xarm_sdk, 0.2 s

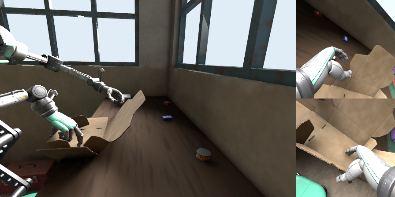R 434 -44 28, -19 6 -98, 98 5 -18, 91, tips 15 -4 124, 24 102 126, 6 101 125, -10 40 66, -22 39 60. L 619 210 130, 32 -86 -40, -86 -44 25, 40, tips 15 -19 124, 24 -74 125, 6 -74 125, -10 -40 66, -22 -39 60. Base. Camera 726 -611 360, 9 96 -25, 100 -8 2
right.set_servo_cartesian([434.0, -43.7, 27.8, -169.4, -3.8, 92.3])
right.set_gripper_position(803)
right.move_thumb(15.5, -4.4, 124.4)
right.move_index(23.9, 101.5, 125.7)
right.move_middle(6.0, 101.1, 125.1)
right.move_ring(-9.7, 40.1, 66.2)
right.move_little(-21.5, 39.3, 59.6)
left.set_servo_cartesian([618.5, 210.1, 129.9, 147.8, -61.7, -33.9])
left.set_gripper_position(352)
left.move_thumb(15.0, -19.4, 124.4)
left.move_index(23.7, -74.3, 125.3)
left.move_middle(6.2, -74.0, 124.8)
left.move_ring(-9.8, -40.3, 65.6)
left.move_little(-21.6, -39.4, 59.7)
base.move(0.0, 0.0, 0.0)

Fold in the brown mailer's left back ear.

right.set_servo_cartesian([433.9, -45.7, 15.5, -166.9, -3.9, 92.2])
right.set_gripper_position(849)
right.move_thumb(15.7, -3.8, 124.5)
right.move_middle(6.3, 120.8, 122.3)
right.move_ring(-9.7, 40.1, 65.4)
right.move_little(-21.4, 39.3, 59.7)
left.set_servo_cartesian([618.6, 211.1, 121.8, 149.2, -60.9, -37.1])
left.set_gripper_position(354)
left.move_thumb(15.6, -20.0, 124.5)
left.move_index(23.8, -74.6, 125.3)
left.move_middle(6.1, -74.1, 125.1)
left.move_ring(-9.9, -40.5, 65.8)
left.move_little(-21.5, -39.4, 59.8)
base.move(-0.1, -0.1, 0.0)
